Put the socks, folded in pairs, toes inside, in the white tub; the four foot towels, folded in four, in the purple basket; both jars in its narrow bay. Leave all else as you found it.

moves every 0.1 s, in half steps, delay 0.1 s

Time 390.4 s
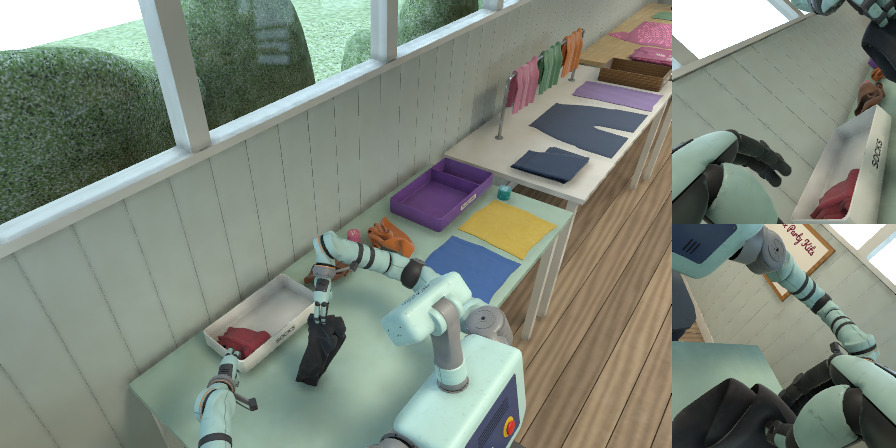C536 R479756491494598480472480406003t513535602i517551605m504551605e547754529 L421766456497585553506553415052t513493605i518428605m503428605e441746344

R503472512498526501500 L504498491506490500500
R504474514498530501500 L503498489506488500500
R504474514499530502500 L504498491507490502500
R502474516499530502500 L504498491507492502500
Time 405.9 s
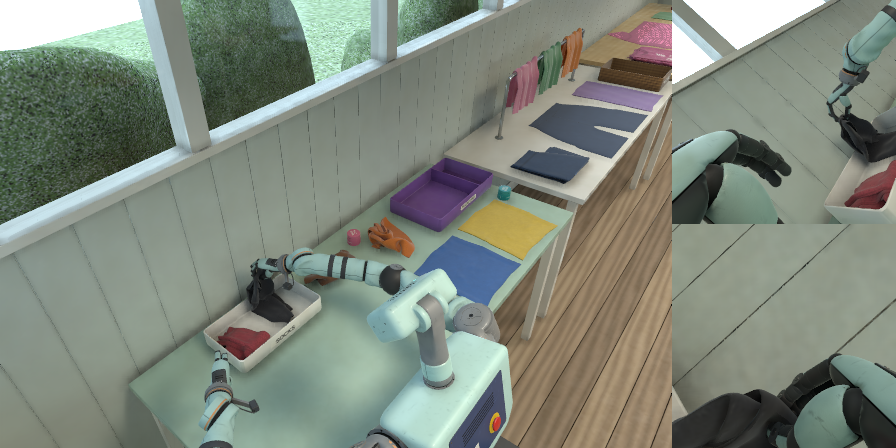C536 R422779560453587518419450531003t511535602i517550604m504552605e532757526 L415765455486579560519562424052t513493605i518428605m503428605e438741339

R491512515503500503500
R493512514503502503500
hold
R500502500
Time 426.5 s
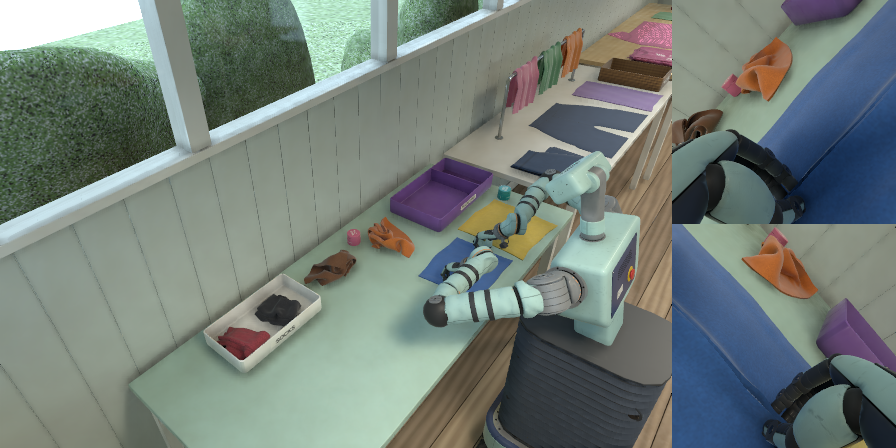C536 R627812622496600504425495565004t514535603i518552605m504552605e697760659 L591812580496600504576505435004t514465602i518449604m504448605e563770505

R500478500 L500478500m500504498
R500476500 L500476500t500489496
R497472503 L497472503
R491468506502500501500 L493468506501500502500
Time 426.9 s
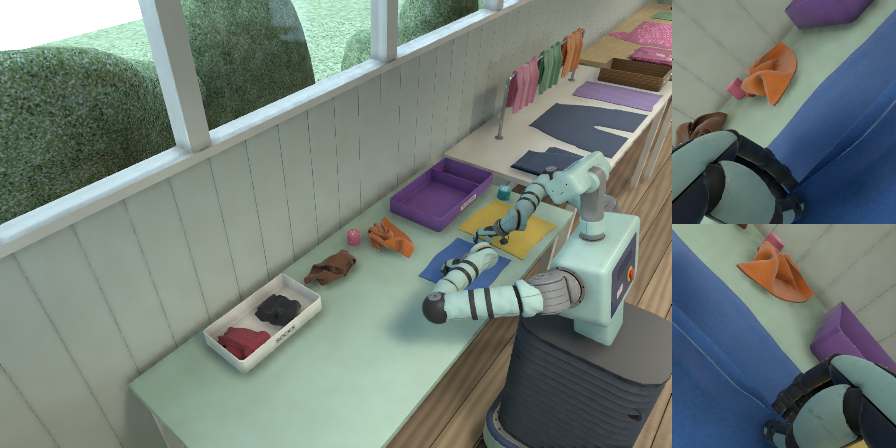C536 R627808622497600504425495565004t514535603i517552605m504552605e697757659 L590808580497600504576505435004t514465602i518449604m504448604e562767505

R485464512503500503500 L486464510503500503500
R480458520505500505500 L479458516505500505500
R477456523506500507500 L475454521506500507500
R473454524506500509500 L471454524506500509500
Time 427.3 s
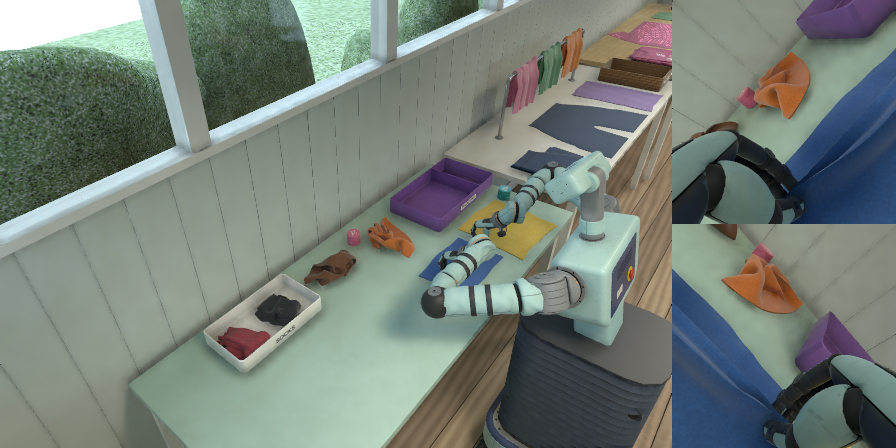C536 R623799625494600506425492565004t514535603i517552605m504552605e697751660 L587800583494600506575508435004t514465603i518448604m504448604e561762506

R472456526506500509500 L471456524506500509500
R474460526506500509500 L471460524506500509500
R473466524506500507500 L473466524506500509500
R475470521506500507500 L475470521506500507500
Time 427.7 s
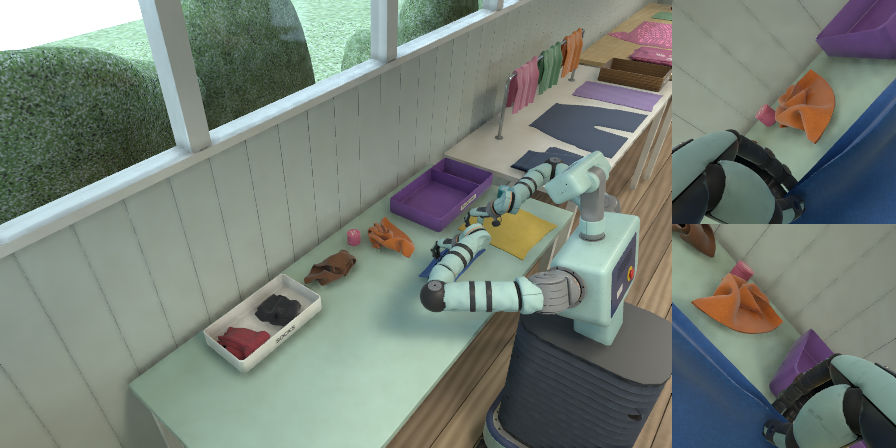C536 R617789631488599510425484565004t514535603i517552605m504552605e697747660 L580790589488599511575516435004t514464602i518448604m504448604e560757508

R476472521506500507500 L476472521505500505500
R476474521506500507500 L476474521506500507500
R476476521506500507500 L476476521506500507500
R476478521506500507500 L476478521506500507500
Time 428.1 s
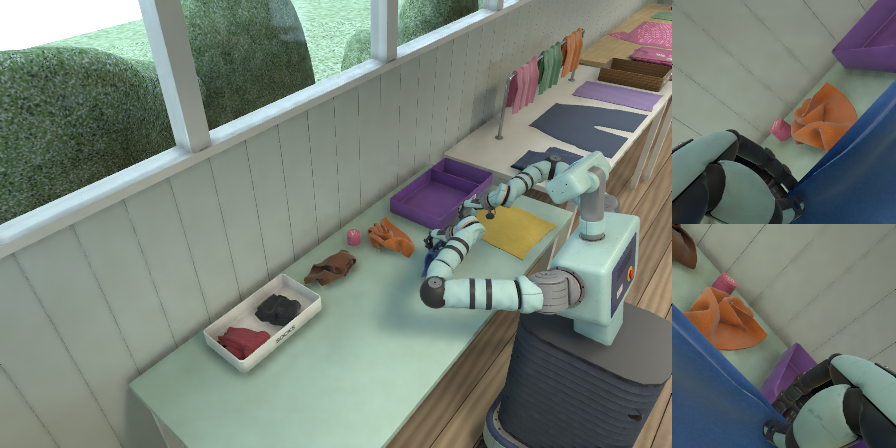C536 R611783636484598514426479564004t514535603i517552605m503552605e696745659 L574783594484598514574522436004t514464602i518448605m504448604e560755509

R475478521506500507500e491492498 L475480521506500507500
R475480521506500507500 L475480521505500505500
R475484521505500505500 L475482521505500505500
R475486521506500507500 L475486521506500507500
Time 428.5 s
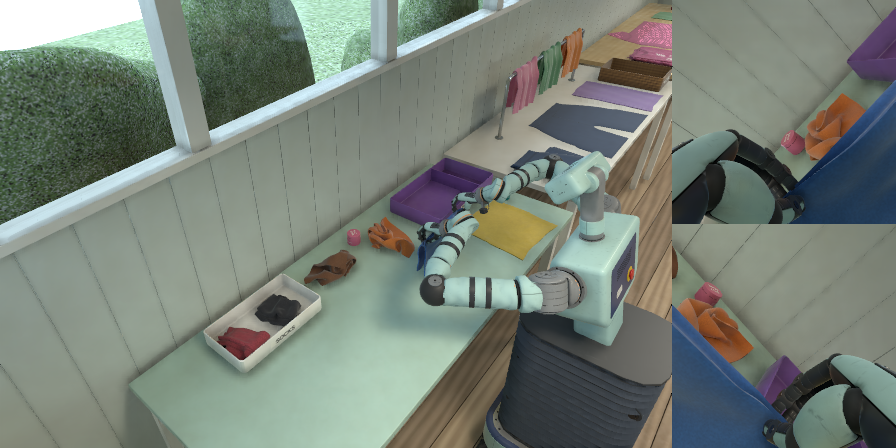C536 R605779641480596518427474563004t514536603i517552605m503552605e694744659 L569779599480596518573526437004t514464602i518448605m504448604e560754511

R482490517 L481490515505500505500
hold
hold
L501500498501500502500
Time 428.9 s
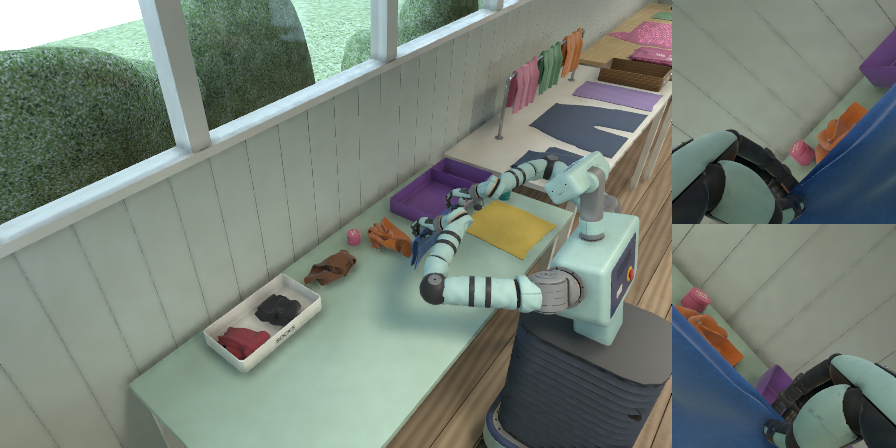C536 R600776645478595520428470562004t514536602i517552605m503552605e692744659 L564776603478595521572531438004t514464602i518448605m504448604e560754512

R502500499
hold
hold
hold
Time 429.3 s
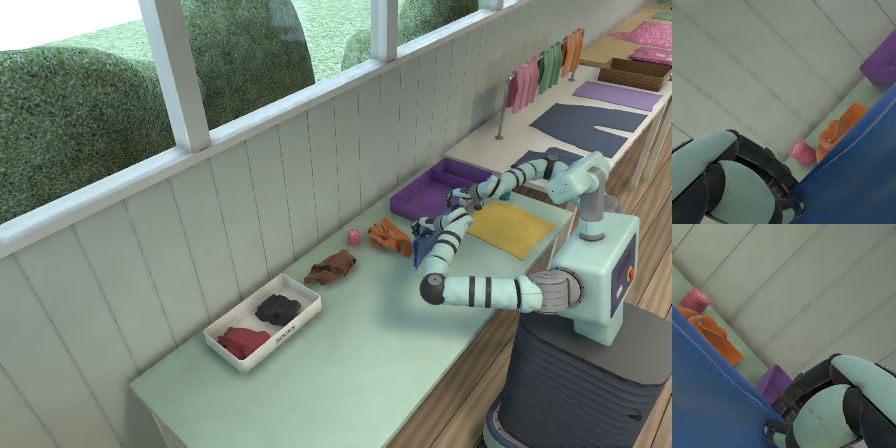C536 R600776645477595520428469562004t514536602i517552605m503552605e693744659 L564776603477595521572531438004t514464602i518448605m504448604e560754512

hold
hold
hold
hold
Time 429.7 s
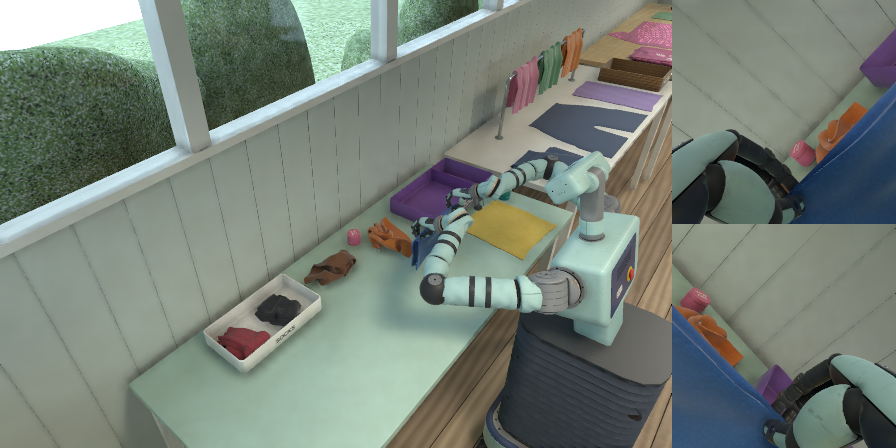C536 R600776645477595520428469562004t514536602i517552605m503552605e693744659 L564776603477595521572531438004t514464602i518448605m504448604e560754512

hold
hold
hold
hold
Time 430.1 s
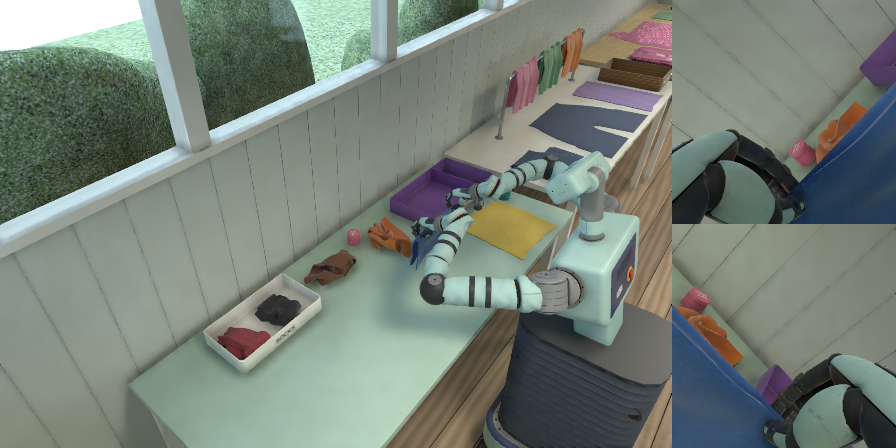C536 R600776645477595520428469562004t514536602i517552605m503552605e693744659 L564776603477595521572531438004t514464602i518448605m504448604e560754512

hold
hold
hold
hold
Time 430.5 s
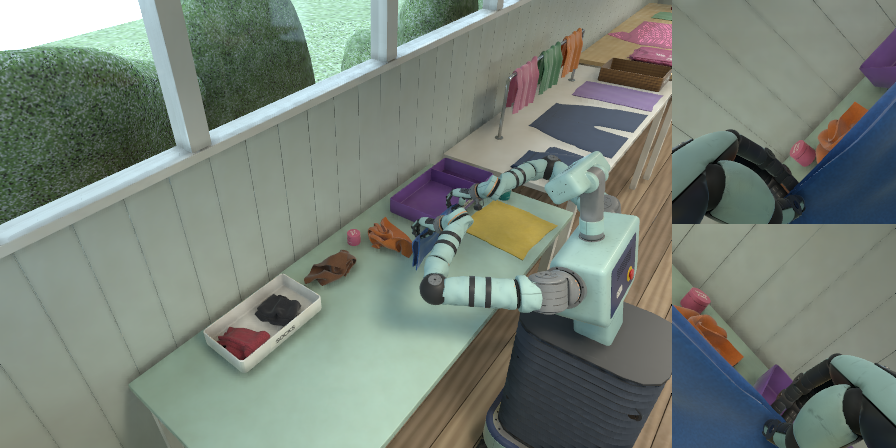C536 R600776645477595520428469562004t514536602i517552605m503552605e693744659 L564776603477595521572531438004t514464602i518448605m504448604e560754512

hold
hold
hold
hold
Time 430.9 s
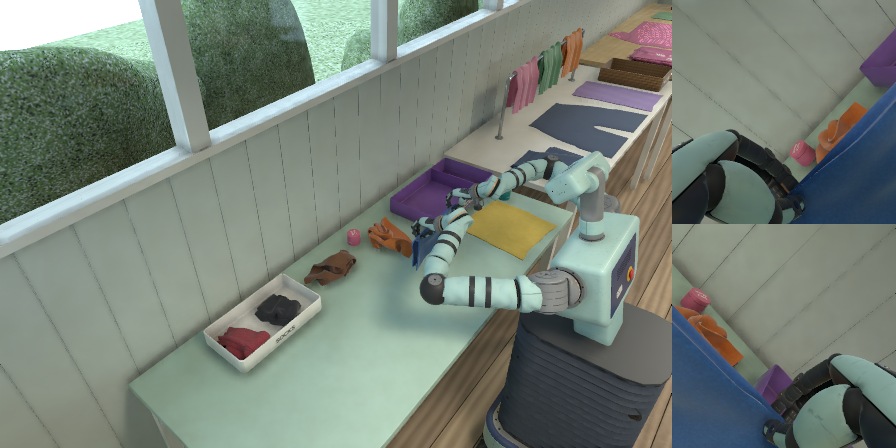C536 R600776645477595520428469562004t514536602i517552605m503552605e693744659 L564776603477595521572531438004t514464602i518448605m504448604e560754512

hold
hold
hold
hold
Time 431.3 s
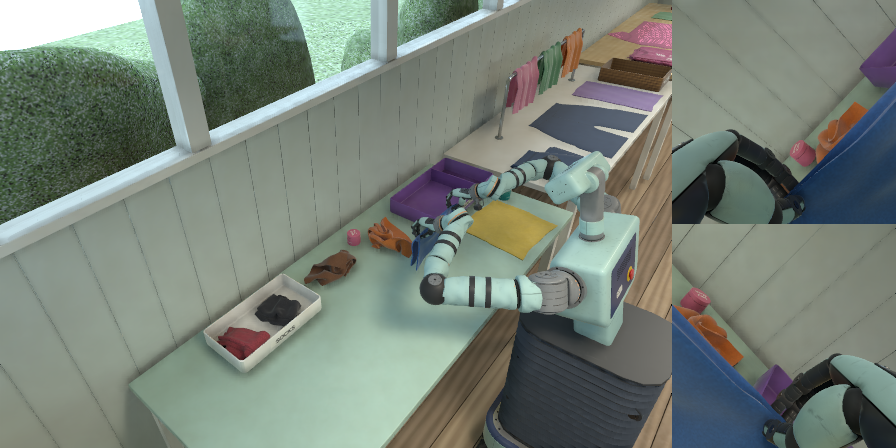C536 R600776645477595520428469562004t514536602i517552605m503552605e693744659 L564776603477595521572531438004t514464602i518448605m504448604e560754512

hold
hold
hold
hold
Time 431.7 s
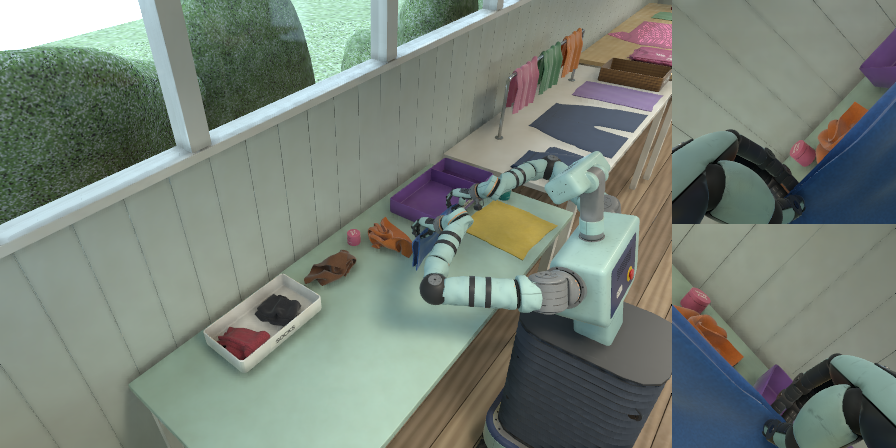C536 R600776645477595520428469562004t514536602i517552605m503552605e693744659 L564776603477595521572531438004t514464602i518448605m504448604e560754512

hold
hold
hold
hold
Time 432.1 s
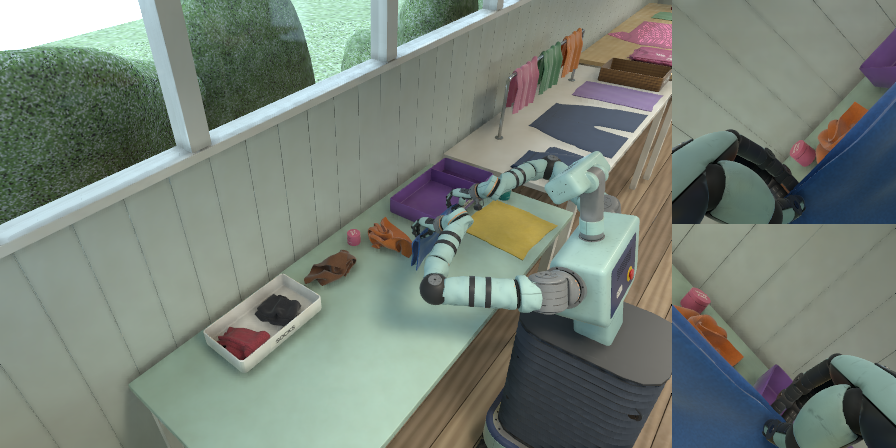C536 R600776645477595520428469562004t514536602i517552605m503552605e693744659 L564776603477595521572531438004t514464602i518448605m504448604e560754512

hold
hold
R491504506503500503500 L491504506502500501500
R483508515503500505500 L483508515503500503500
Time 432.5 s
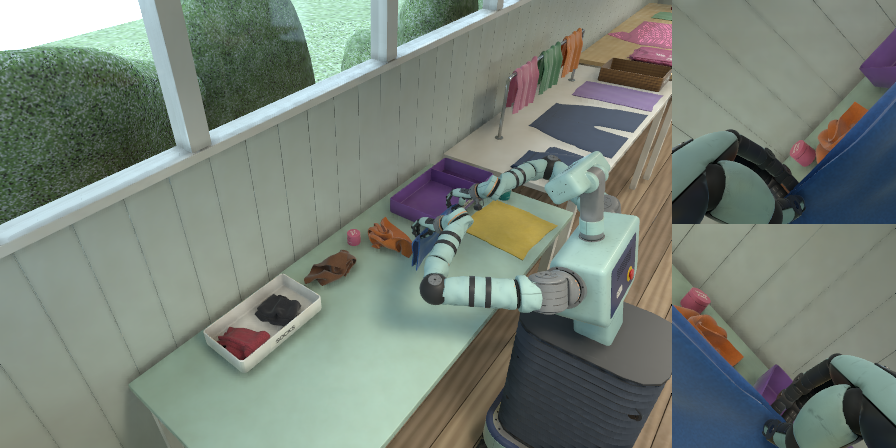C536 R600776645477595520428469562004t514536602i517552605m503552605e693744659 L564776603477595521572531438004t514464602i518448605m504448604e560754512

R485512512503500503500 L485512514503500503500
R494514508503500503500 L493514506503500503500
R504516499 L501516498
R510520491 L510520491
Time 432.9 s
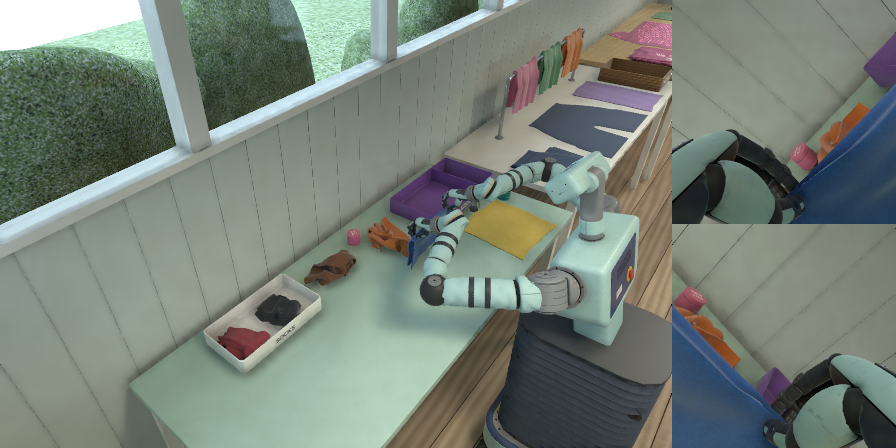C536 R597778648475594522429467562004t514536602i517552605m503552605e692747659 L561778606475594522571533438004t514464602i518448605m504448604e561756512

R513524488 L515524486
R517526485 L516528483
R520526482 L518526483
R522524482 L520524482
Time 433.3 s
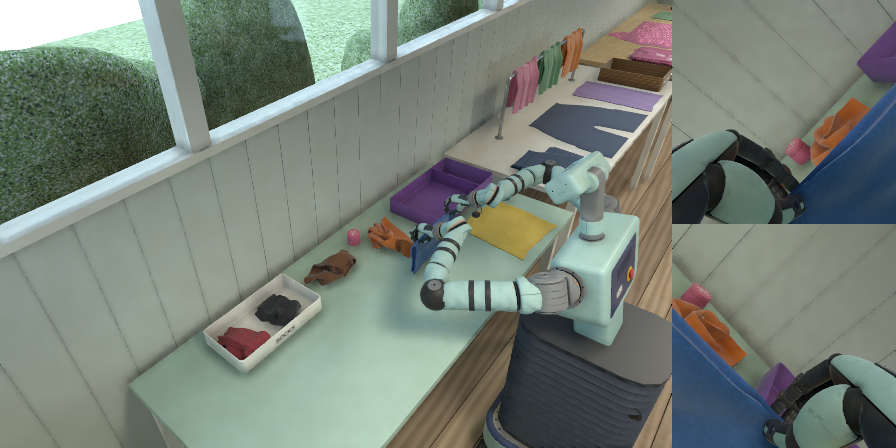C536 R600784646474594523429466561004t514536602i517552605m503552605e693750659 L563784604475594523571534438004t514464602i518448605m504448604e561760511

R522522482 L522522482
R522522480 L522522480
R524522479e506506500 L524522479
R525522479 L524522479
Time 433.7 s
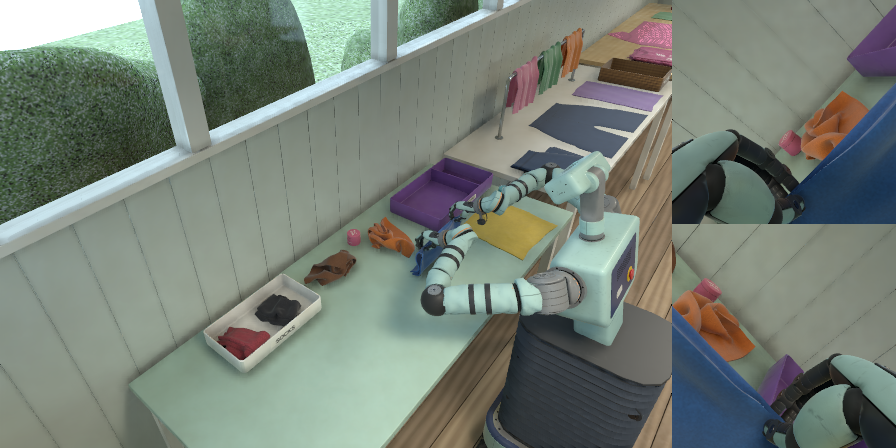C536 R604789642474594523429466561004t514536602i517552605m503552605e695753659 L568789600475594523571534438004t514464602i518448605m504448604e561763508

R525522479 L525522479
R524522479 L525522479e502510493
R524522479 L524522479
R524524479 L523522477
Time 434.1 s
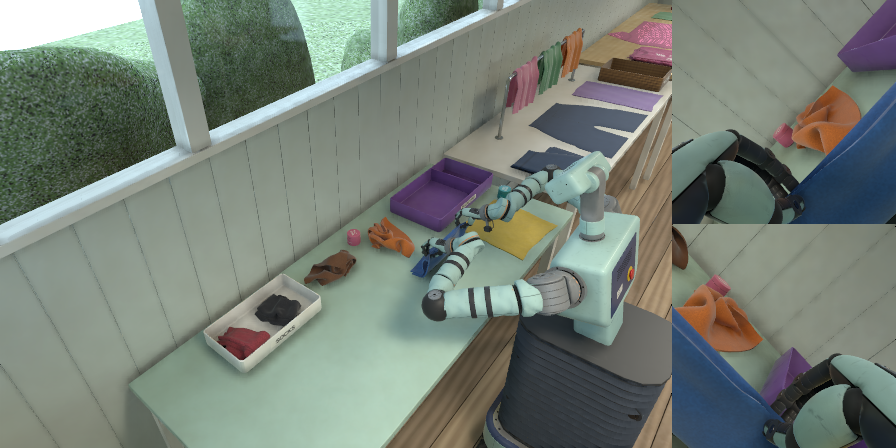C536 R610794638474594523429466561004t514536602i517552605m503552605e696755659 L573794595475594523571534438004t514464602i518448605m504448604e562766507

R524524479499500498500 L524524479
R525524479 L524524479498500499500
R524522479498500499500 L524522479
R524522479497500497500 L524522479498500499500
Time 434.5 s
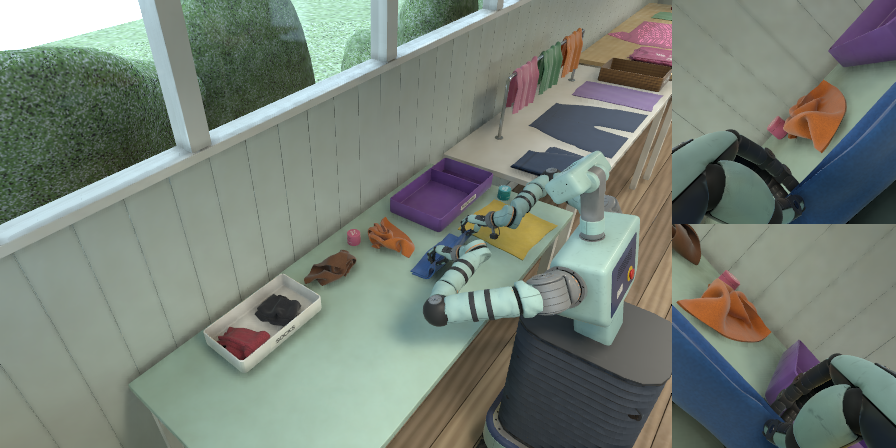C536 R615799633475594522429466562004t514536602i517552605m503552605e698759659 L578799591475594523571534438004t514464602i518448605m504448604e563770505

R522522482 L522522482497500497500
R520520482499500496500 L520522482
R519518485497500497500e500506500 L518518483497500497500e501508498
R519518485497500497500e502504499 L519518485e502506499
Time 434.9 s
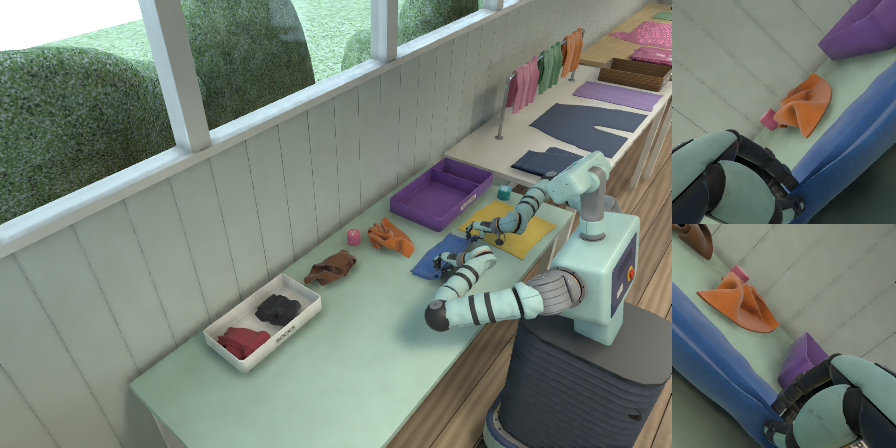C536 R619804629477595521428469562004t514536602i517552605m503552605e699763658 L583804587477595521572532438004t514464602i518448605m504448604e564774503

R517516485497500497500 L517516485497500497500
R515514486497500495500 L515514486497500495500
R515514488495500495500 L513514488495498495500
R512514489495500495500 L512514491495498495500
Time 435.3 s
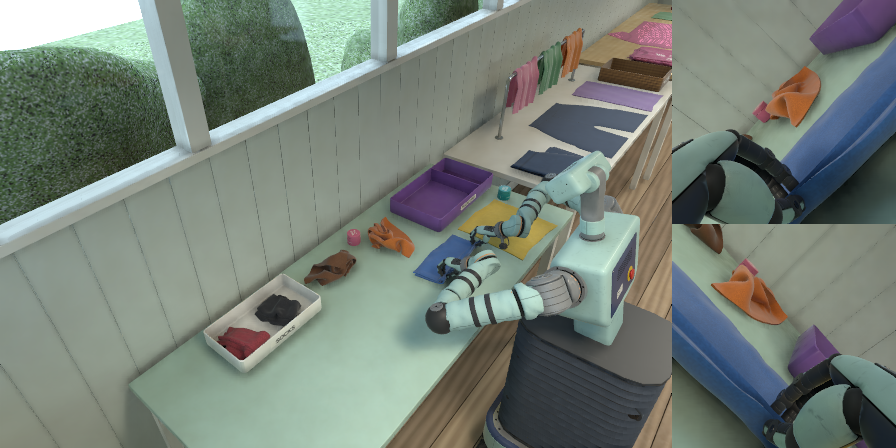C536 R623808626480596518427473563004t514536603i517552605m503552605e699764658 L586808583480596519572528437004t514464602i518448605m504448604e564776503

R509508494 L509508494497500497500
R503502497 L503502495m500505499
hold
hold
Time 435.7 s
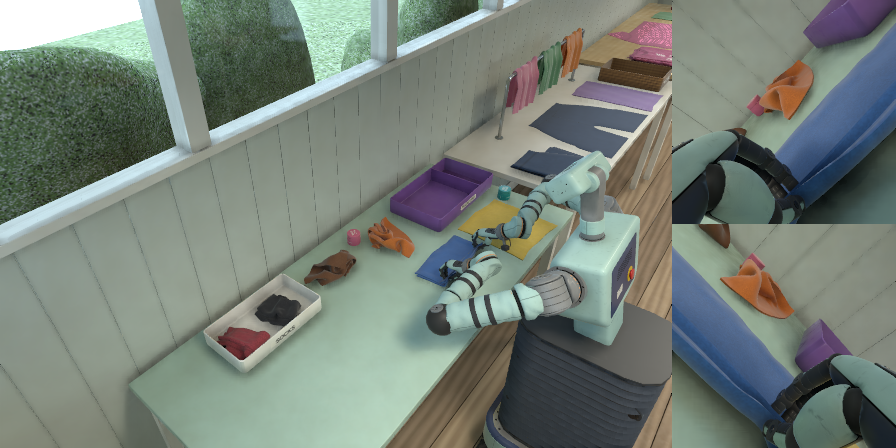C536 R625809624482597516427476563004t514535603i517552605m503552605e700765658 L588809582482597516573524437004t514464602i518448605m503448605e565777503

R502502499499500498500 L502502499499500498500i499510497m500505498
L502504499
R503502497498500499500t500507497i500491497m500495498 L501504498498500499500t500493497i500508498m500504498
R503504497498500499500t499497500i500497499m500499499 L503502495498500499500t499503501i500502500m501500500
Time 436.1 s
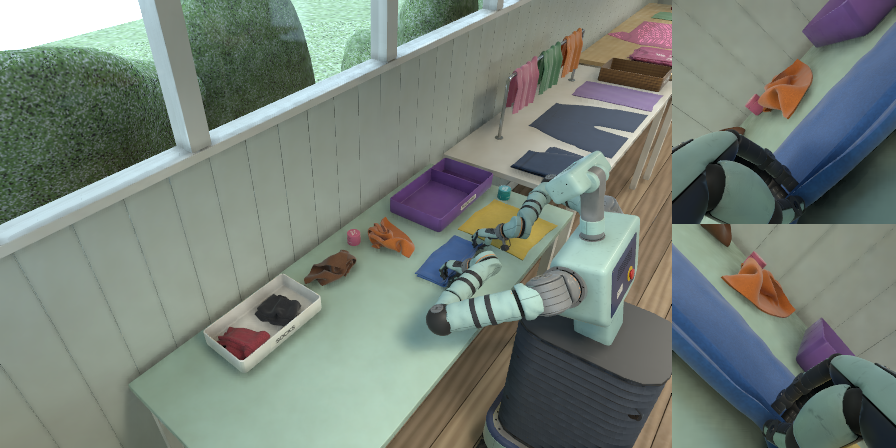C536 R625810625483597516426477564004t514535603i517552605m503552605e699765658 L588810582483597516574523437004t514465603i517449605m503448605e565777503

R503504497499500498500t499490502i500502500m500502500 L503502497498500499500t499510501i501497500m500497500
R505502495499500496500t499490502i500502500 L505502497498500499500t499510501
R507500494497500497500t499486501i500507500m500507500 L507502494499500498500t499514501i500493500m500493500
R507500494t499494500i500503500m500502500 L508502492499500496500t500506501i500497501m500498501
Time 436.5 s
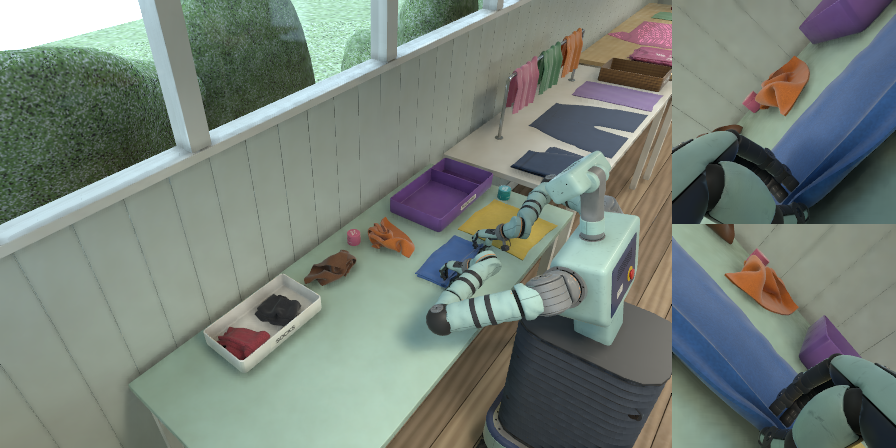C536 R625811624485598514426479564013t513528604i517553605m503553605e699765658 L589810582484598514574521436013t513472604i518447605m503446605e565777503

R508502492498500499500t500493500i500507500m500506500 L508500492t500507500i500493500m500494500
R510502491t500499500i500502500m500502500 L510500491498500499500t500502500i500498500m500498500
R510500491499500498500t500494500i500507500m500508500 L511500493498500499500t500507500i500493500m500492500
R509500494499500496500t500498500i500502500m500502500 L509500494497500497500t500502500i500499500m500498500
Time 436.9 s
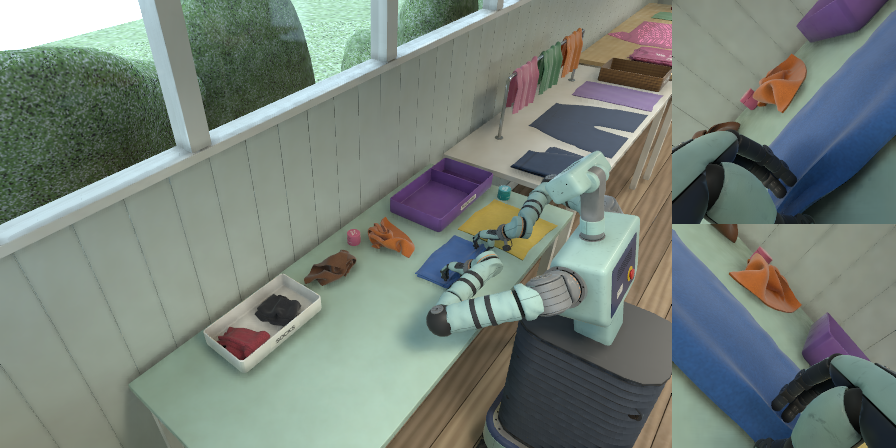C536 R627811622486598512426481564027t513519604i517559605m503559605e700765658 L590811580486598513574519436028t513481604i518440605m503441605e565778502

R505494495497500497500t500493500i500507500m500507500 L505494495t500506500i500494500m500494500
R503488497t500498500i500502500m500502500 L503488497498500499500t500502500i500498500m500499500
R503478497498500499500t500493500i500506500m500506500 L501478498t500506500i500494500m500494500
R501468498t500498500i500502500m500502500 L502468499499500498500t500502500i500498500m500498500
